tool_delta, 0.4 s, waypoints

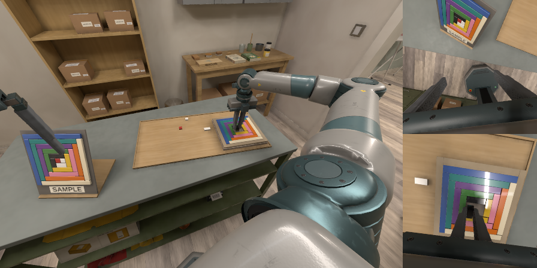R 191 521 600, 0 100 0, 98 0 19, 16. L -377 256 176, 0 100 0, 77 0 64, 128. Base. Head -40 44. Camera 1440, 0 69 72, 100 0 0

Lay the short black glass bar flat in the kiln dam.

R500498509500500500484 L500500500500500500500
